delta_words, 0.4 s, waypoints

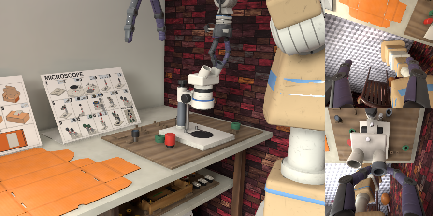R 222 124 1245, -4 100 6, 75 -1 66, 31, tips 0 -24 146, 0 24 146. L -35 14 746, 0 100 0, 47 0 88, 126, tips 0 75 146, 0 -74 147. Base. Camera 452, 0 24 97, 100 -1 0

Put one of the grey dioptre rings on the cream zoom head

R left 1 down 2 away 1 tipaway 0 close 13t500501500i500497499 L right 0 B500500500
